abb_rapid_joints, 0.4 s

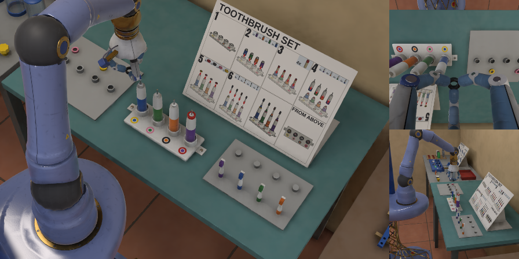R joints -41 14 -27 109 8 58 -50, 445 121 1016, 0 1 -100, 50 86 0, 16, tips 0 -16 132, 14 8 132, -13 7 131. Torso joints 530. Base. Camera -285 -560 2186, 48 31 -82, 58 -81 4
MoveAbsJ [-40.7,14.4,-27.2,109.4,8.2,58.2,-49.9], vmax, fine, tool0;
g_MoveTo 16.0;
Set_thumb [0.0,-16.4,131.5];
Set_index [14.3,8.1,131.5];
Set_middle [-13.4,7.3,131.3];
Set_torso [530.2];
Set_base [0.0,0.0,0.0];

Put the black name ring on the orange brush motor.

MoveAbsJ [-34.9,11.0,-34.7,110.8,7.2,60.7,-62.6], vmax, fine, tool0;
g_MoveTo 1.2;
Set_thumb [0.0,-9.6,127.0];
Set_index [3.2,1.7,124.1];
Set_middle [-2.4,1.1,124.0];
Set_base [0.0,0.1,0.0];
